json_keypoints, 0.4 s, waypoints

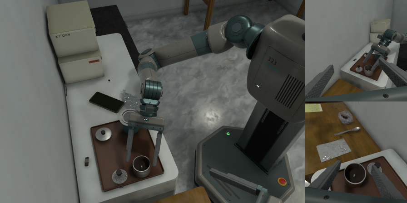R 628 -144 81, 55 50 -67, 68 -74 0, 87. L 623 119 295, 28 -91 -31, -96 -30 1, 128. Camera 862 230 913, -40 -52 -75, -80 60 1
{"right": {"points": [561.6, -204.2, 161.2, 591.2, -104.3, 81.1, 663.9, -183.1, 81.4]}, "left": {"points": [589.6, 228.5, 331.9, 552.2, 97.4, 295.9, 693.6, 141.1, 294.2]}}

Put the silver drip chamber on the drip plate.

{"right": {"points": [562.2, -204.1, 115.5, 591.8, -104.1, 35.6, 664.5, -183.0, 35.8]}, "left": {"points": [589.8, 228.6, 331.7, 552.4, 97.5, 295.7, 693.8, 141.2, 294.1]}}
